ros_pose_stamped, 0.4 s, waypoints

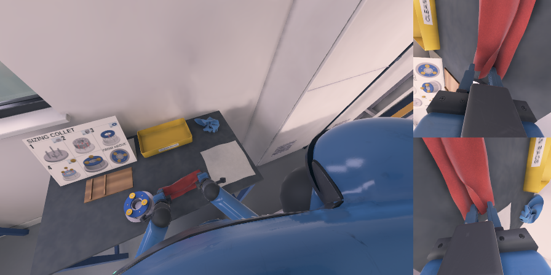R 401 -115 26, 65 2 -76, 76 4 65, 24. L 386 108 29, 65 3 -76, -76 -4 -65, 35. Base. Camera 97 -28 849, 54 -22 -81, -38 -92 0
right_pose: {position: {x: 0.4006, y: -0.1151, z: 0.0258}, orientation: {x: 0.649, y: 0.678, z: 0.248, w: 0.240}}
right_gripper: {position: 0.0241}
left_pose: {position: {x: 0.3856, y: 0.1080, z: 0.0292}, orientation: {x: -0.679, y: 0.647, z: -0.241, w: 0.250}}
left_gripper: {position: 0.0345}
base: {forward: 0.0000, left: 0.0000, turn_left: 0.000}

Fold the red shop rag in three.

right_pose: {position: {x: 0.3972, y: -0.1164, z: 0.0196}, orientation: {x: 0.651, y: 0.680, z: 0.243, w: 0.234}}
right_gripper: {position: 0.0384}
left_pose: {position: {x: 0.3815, y: 0.1093, z: 0.0211}, orientation: {x: -0.681, y: 0.649, z: -0.233, w: 0.245}}
left_gripper: {position: 0.0375}
base: {forward: 0.0002, left: 0.0000, turn_left: 0.000}
